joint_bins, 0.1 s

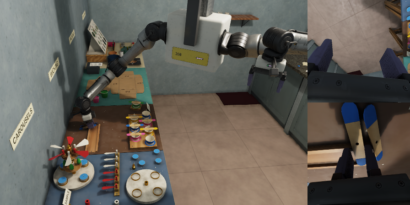R joints 3 44 -13 66 57 -75 39, 352 -530 27, -11 15 -98, -77 -64 -2, 25. L joints 147 78 -127 122 109 -100 42, 369 402 583, 0 0 -100, 0 -100 0, 94. Torso joints 554. Base. Camera 1298 408 1000, -76 -39 -53, -47 88 3

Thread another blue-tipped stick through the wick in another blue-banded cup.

128 128 128 128 128 128 128 43 128 128 128 128 128 128 128 255 128 128 128 128
